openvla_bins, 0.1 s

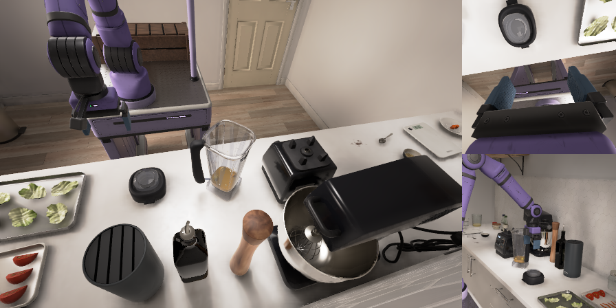R -342 -79 580, -9 65 76, -96 15 -24, 94. Camera 1580, 9 -65 -75

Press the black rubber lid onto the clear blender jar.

136 140 138 128 128 128 255
